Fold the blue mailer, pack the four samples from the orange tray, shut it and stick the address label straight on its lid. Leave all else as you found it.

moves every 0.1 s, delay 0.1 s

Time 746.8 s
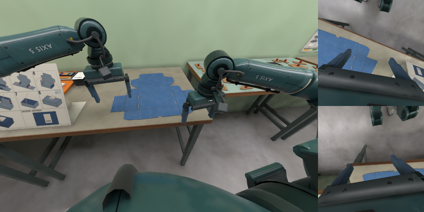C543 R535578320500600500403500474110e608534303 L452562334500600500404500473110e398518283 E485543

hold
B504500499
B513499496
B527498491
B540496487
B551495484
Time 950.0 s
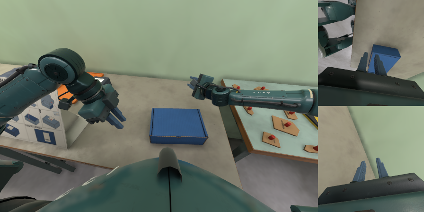C546 R539578378470528591525410536030e611535286 L465573305534594498506500600020e380552286 E504546

B507522531
B508527538
B509531544
B510535548
B511537551
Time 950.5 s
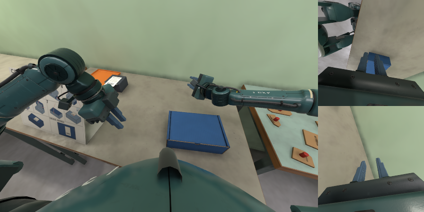C546 R539578378470528591525410536030e611535286 L465573305534594498506500600020e380552286 E504546

B511538553
B511538553
B511537552
B511534548
B510532545
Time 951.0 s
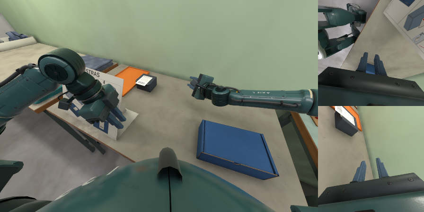C546 R539578378470528591525410536030e611535286 L465573305534594498506500600020e381552286 E504546

B508528539
B507523533
B506517525
B504512517
R501500500 B502506509
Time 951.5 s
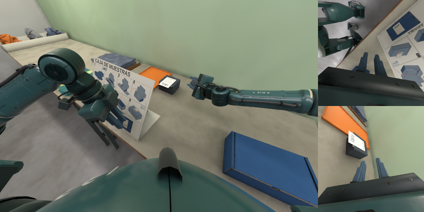C546 R539578378471528591525410536030e611535286 L465573305534594498506500600020e381552286 E504546

hold
hold
hold
hold
R486512506502500499500
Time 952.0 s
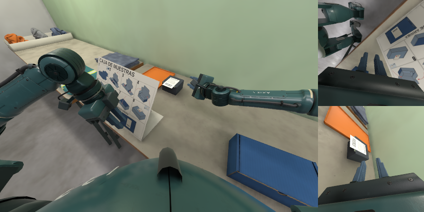C546 R539578378470528591525410536030e611535286 L465573305534594498506500600020e380552286 E504546

R473524512504500497500
R465531515504500497500
R465528515504500497500
R465528515504500497500
R467528515505501497500
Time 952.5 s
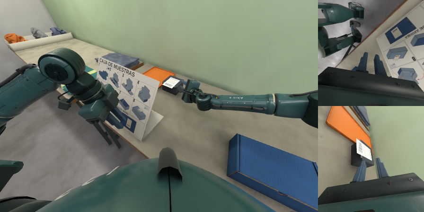C546 R526588383471524593521407531030e600544295 L465573305534594498506500600020e381552286 E504546

R472524517504501497500
R478519519502500498500
R486511521501500499500
R491508521
R493505522
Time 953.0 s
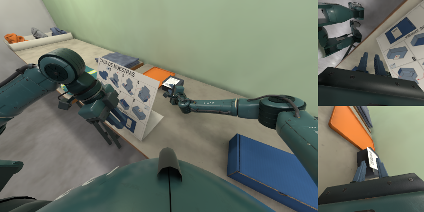C546 R513600394473520594518405525030e580555303 L465573305534594498506500600020e381552286 E504546

R494504521
R496502513
R499501504
hold
R501500500500500500470
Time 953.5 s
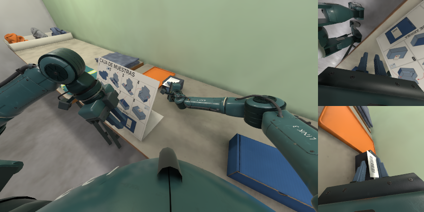C546 R510601401473520594518405525030e575557304 L465573305534594498506500600020e381552286 E504546

hold
hold
hold
hold
hold
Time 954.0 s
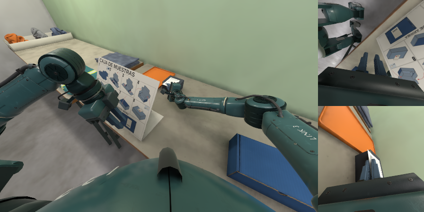C546 R511600401473519594518405524000e575556304 L465573305534594498506500600020e381553286 E504546

R500504499
R499494498501500499500
R498483497503500497500
R499473495504500496500
R502470492504500496500
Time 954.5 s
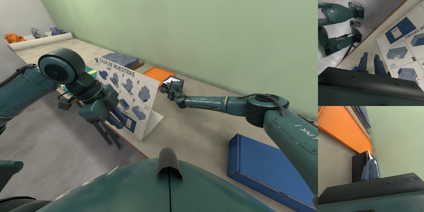C546 R510597400473517595516404522000e576555304 L465573305534594498506500600020e381552286 E504546

R510474484503500498500
R519477475502500499500
R525480469
R526483470
R516491481
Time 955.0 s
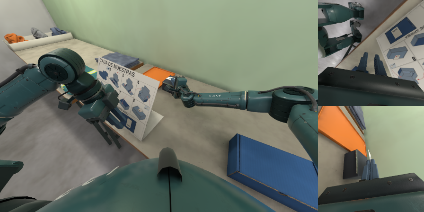C546 R519583389474514596512402518000e593545299 L465573305534594498506500600020e381552286 E504546

R506497493
hold
hold
hold
R500500500
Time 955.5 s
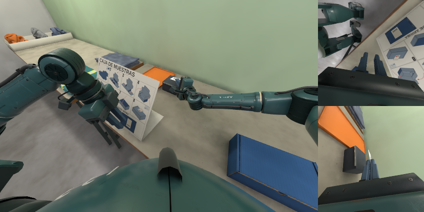C546 R521581386474514596512402517000e595544298 L465573305534594498506500600020e381552286 E504546

R501500500
hold
hold
hold
B499499499
B496495496
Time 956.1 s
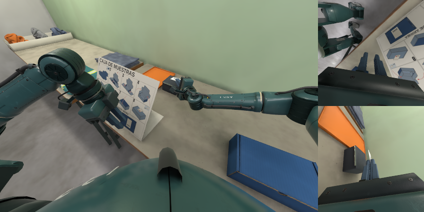C546 R522581386474514596512402517000e595544298 L465573305534594498506500600020e381552286 E504546

B492490493
R501500500 B488485489
B484481485
B480476481
B476472478
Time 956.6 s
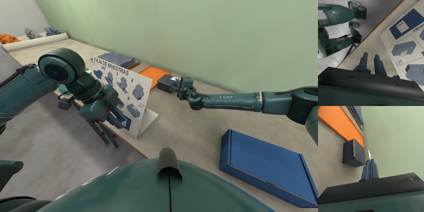C546 R522582386474514596512402517000e595544298 L465573305534594498506500600020e381552286 E504546

B474469476
B471467474
B470465472
B468463471
B467462470
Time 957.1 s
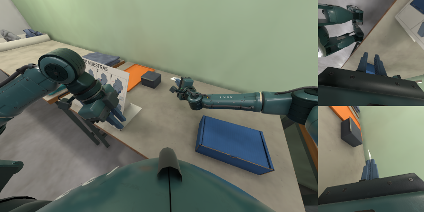C546 R522582386474514596512402517000e595544298 L465573305534594498506500600020e381552286 E504546

B467462470
B468463470
B469464471
B471466473
B473468475
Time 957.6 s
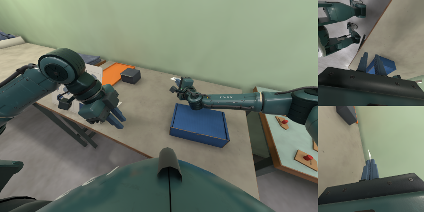C546 R522582386474514596512402517000e598544296 L465573305534594498506500600020e383552286 E504546

B476472478
B479475481
B483480484
B487484487
B491489491
